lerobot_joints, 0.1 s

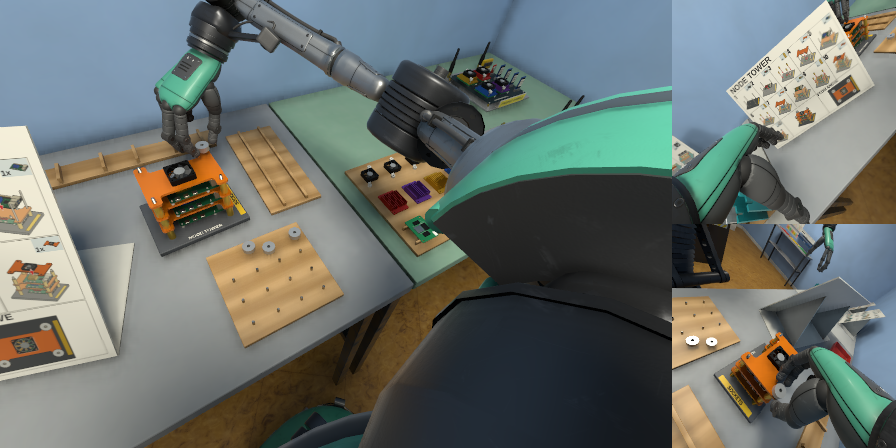R joints 73 40 -50 61 101 -95 -81, 566 -241 123, 0 3 -100, -14 99 3, 27, tips 15 26 125, 24 68 125, 6 67 125, -10 40 65, -21 39 59. L joints 59 116 -50 127 115 -48 -17, 383 371 213, 0 0 -100, -88 48 0, 96, tips 15 12 123, 21 -106 124, 4 -106 125, -13 -107 122, -28 -104 102. Torso joints 237. Base. Head -46 46. Camera 112 -58 483, 38 -50 -78, -71 -70 10
{"right_j1.pos": 72.8, "right_j2.pos": 39.8, "right_j3.pos": -50.1, "right_j4.pos": 61.1, "right_j5.pos": 100.6, "right_j6.pos": -95.4, "right_j7.pos": -80.7, "right_grip.pos": 28, "right_thumb_x.pos": 14.7, "right_thumb_y.pos": 25.6, "right_thumb_z.pos": 124.7, "right_index_x.pos": 24.0, "right_index_y.pos": 68.2, "right_index_z.pos": 125.4, "right_middle_x.pos": 6.0, "right_middle_y.pos": 67.5, "right_middle_z.pos": 124.7, "right_ring_x.pos": -9.8, "right_ring_y.pos": 40.2, "right_ring_z.pos": 65.2, "right_little_x.pos": -21.3, "right_little_y.pos": 39.4, "right_little_z.pos": 59.3, "left_j1.pos": 59.0, "left_j2.pos": 115.9, "left_j3.pos": -50.3, "left_j4.pos": 126.5, "left_j5.pos": 115.5, "left_j6.pos": -48.1, "left_j7.pos": -17.4, "left_grip.pos": 100, "left_thumb_x.pos": 15.1, "left_thumb_y.pos": 12.0, "left_thumb_z.pos": 123.1, "left_index_x.pos": 21.1, "left_index_y.pos": -105.7, "left_index_z.pos": 124.2, "left_middle_x.pos": 4.0, "left_middle_y.pos": -106.2, "left_middle_z.pos": 125.3, "left_ring_x.pos": -12.5, "left_ring_y.pos": -106.9, "left_ring_z.pos": 121.5, "left_little_x.pos": -28.1, "left_little_y.pos": -104.4, "left_little_z.pos": 102.2, "t1.pos": 237.2, "forward.pos": 0.0, "left.pos": 0.0, "turn_left.pos": 0.0, "pan.pos": -45.8, "tilt.pos": 46.1}

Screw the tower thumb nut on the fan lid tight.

{"right_j1.pos": 78.8, "right_j2.pos": 31.5, "right_j3.pos": -53.5, "right_j4.pos": 47.0, "right_j5.pos": 98.3, "right_j6.pos": -107.1, "right_j7.pos": -100.0, "right_grip.pos": 28, "right_thumb_x.pos": 14.3, "right_thumb_y.pos": 26.2, "right_thumb_z.pos": 124.4, "right_index_x.pos": 24.0, "right_index_y.pos": 68.3, "right_index_z.pos": 125.4, "right_middle_x.pos": 6.0, "right_middle_y.pos": 67.5, "right_middle_z.pos": 124.7, "right_ring_x.pos": -9.8, "right_ring_y.pos": 40.4, "right_ring_z.pos": 65.4, "right_little_x.pos": -21.0, "right_little_y.pos": 39.4, "right_little_z.pos": 59.5, "left_j1.pos": 59.1, "left_j2.pos": 116.0, "left_j3.pos": -50.3, "left_j4.pos": 126.6, "left_j5.pos": 115.5, "left_j6.pos": -48.1, "left_j7.pos": -17.4, "left_grip.pos": 100, "left_thumb_x.pos": 15.1, "left_thumb_y.pos": 12.0, "left_thumb_z.pos": 123.1, "left_index_x.pos": 21.1, "left_index_y.pos": -105.7, "left_index_z.pos": 124.2, "left_middle_x.pos": 4.0, "left_middle_y.pos": -106.2, "left_middle_z.pos": 125.3, "left_ring_x.pos": -12.5, "left_ring_y.pos": -106.9, "left_ring_z.pos": 121.5, "left_little_x.pos": -28.1, "left_little_y.pos": -104.4, "left_little_z.pos": 102.2, "t1.pos": 237.2, "forward.pos": 0.0, "left.pos": 0.0, "turn_left.pos": 0.0, "pan.pos": -45.8, "tilt.pos": 46.1}
